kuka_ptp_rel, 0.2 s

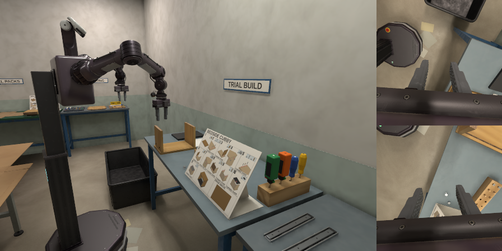R joints 126 58 -135 106 -72 14 31, 458 -332 304, -1 0 -100, 98 20 -1, 55. L joints 131 56 -128 112 -79 19 50, 445 289 367, 0 0 -100, 100 0 0, 36. Torso joints 879. Base. Camera -175 -1370 556, 62 75 -24, 77 -63 0

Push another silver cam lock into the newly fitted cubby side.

R: PTP_REL {A1 -9.30, A2 2.51, A3 3.92, A4 -5.55, A5 1.91, A6 -4.22, A7 -13.11}
R: GRIP(29.7)
L: PTP_REL {A1 0.00, A2 0.13, A3 -0.03, A4 0.14, A5 0.04, A6 -0.11, A7 0.03}
